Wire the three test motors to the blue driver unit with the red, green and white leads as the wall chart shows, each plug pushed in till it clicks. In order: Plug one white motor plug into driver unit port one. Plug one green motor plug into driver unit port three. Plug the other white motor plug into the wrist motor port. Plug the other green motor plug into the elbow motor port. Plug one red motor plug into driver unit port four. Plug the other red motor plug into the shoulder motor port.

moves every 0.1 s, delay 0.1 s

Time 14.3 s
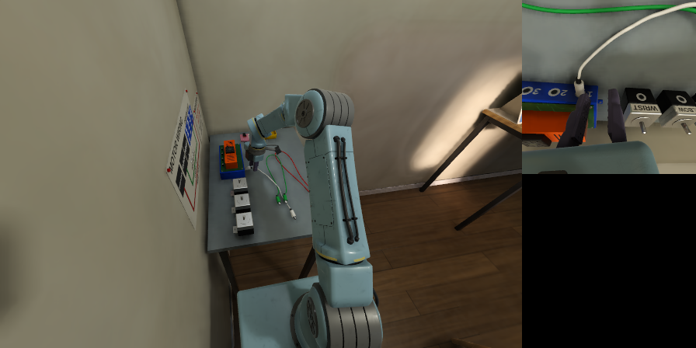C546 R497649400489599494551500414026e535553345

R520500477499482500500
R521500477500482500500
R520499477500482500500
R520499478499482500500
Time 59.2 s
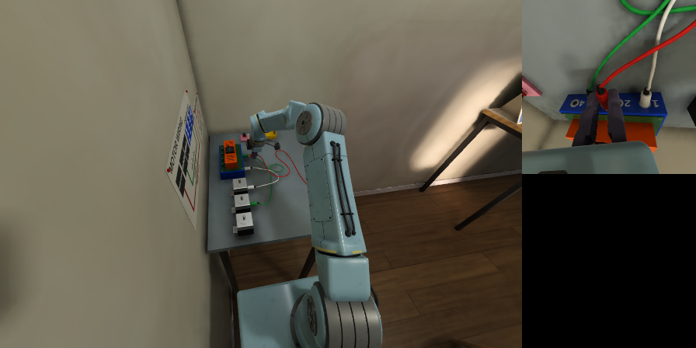C546 R494652426484598515517518403013e538565355

R495502529
R493505537
R492506536500500499500
R491511529
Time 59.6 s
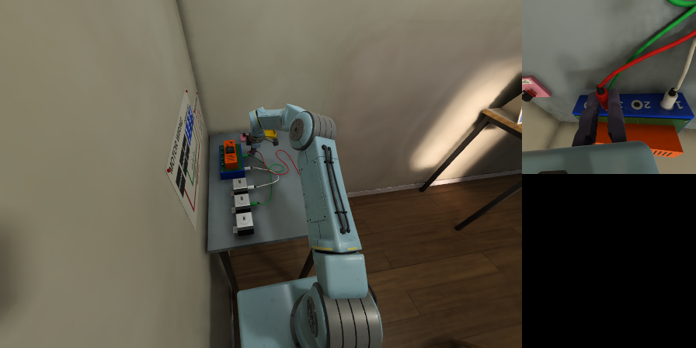C546 R492653438484598514517517403013e532580361

R489516520
R489512511
R488506504
R488502499
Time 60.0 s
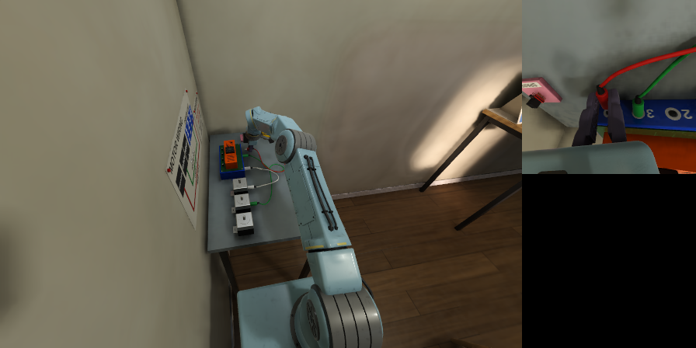C546 R488658445485598514517517403013e527590364

R490501499
R491500499
R492500498
R493500498
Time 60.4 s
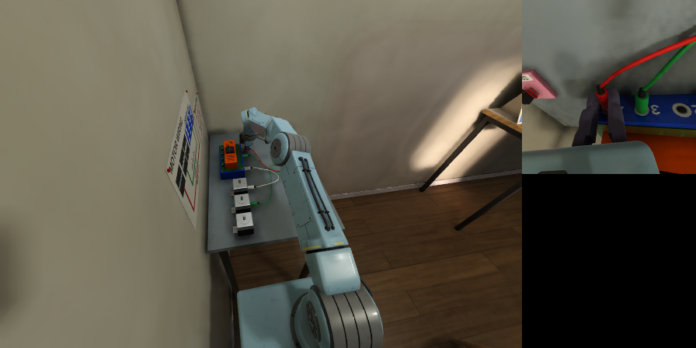C546 R484659445485598515517517403013e523592364

hold
hold
R494500499
R492500498
